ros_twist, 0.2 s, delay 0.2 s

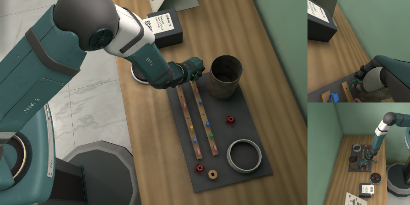R 579 215 64, 15 -4 -99, 87 47 11, 0, tips 15 43 124, 24 53 126, 6 53 125. Base. Camera 418 -187 945, 1 36 -93, 97 -22 -8

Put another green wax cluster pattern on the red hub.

twist: {linear: {x: -0.029, y: 0.007, z: 0.046}, angular: {x: -0.35, y: -0.03, z: 0.43}}
gripper: {position: 0.000}
thumb: {thumb_x: 0.000, thumb_y: 0.000, thumb_z: 0.000}
index: {index_x: 0.000, index_y: 0.000, index_z: 0.000}
middle: {middle_x: 0.000, middle_y: 0.000, middle_z: 0.000}
cmd_vel: {linear: {x: 0.000, y: 0.000}, angular: {z: 0.00}}
